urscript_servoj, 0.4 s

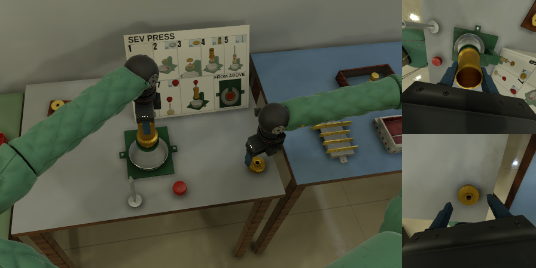R joints 110 63 -113 135 -87 80 -107, 544 -260 59, 0 0 -100, -4 -100 0, 80. L joints 108 32 -97 103 105 -89 137, 744 38 197, 0 0 -100, 92 -39 0, 50. Torso joints 462. Camera 139 275 1085, 46 -33 -82, -51 -86 6
servoj([1.9279, 1.1010, -1.9688, 2.3635, -1.5207, 1.4023, -1.8762]) # right
rq_move(69) # right
servoj([1.8779, 0.5561, -1.6958, 1.7929, 1.8257, -1.5459, 2.3910]) # left
rq_move(140) # left
set_torso([0.462])

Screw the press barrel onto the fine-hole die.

servoj([1.8731, 0.5569, -1.6973, 1.7951, 1.8209, -1.5424, 2.3919]) # left
rq_move(163) # left
